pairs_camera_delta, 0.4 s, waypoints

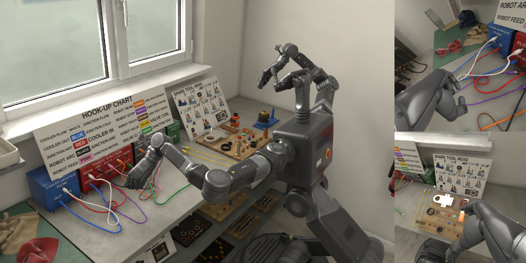R 391 -258 1869, -17 97 -16, -71 -1 71, 96, tips 15 -12 123, 21 106 124, 4 106 125, -13 107 122, -28 104 102. L -258 227 1400, -21 78 59, 62 -36 70, 8, tips 18 -30 106, 18 -64 108, 6 -43 74, -10 -40 66, -22 -39 60. Base. Camera 974, 2 -88 -47

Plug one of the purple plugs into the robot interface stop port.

R: position x=+0 y=+0 z=-1 thumb thumb_x=+0 thumb_y=+0 thumb_z=+0 | L: position x=+16 y=+81 z=-59 rotation rx=-0.5 ry=+0.0 rz=-0.7 grip=+1 thumb thumb_x=+0 thumb_y=+0 thumb_z=+0 index index_x=+0 index_y=+1 index_z=+0 middle middle_x=+0 middle_y=+0 middle_z=+0 ring ring_x=+0 ring_y=+0 ring_z=+0 little little_x=+0 little_y=+0 little_z=+0 | base forward=+0 left=+0 turn_left=+0.0
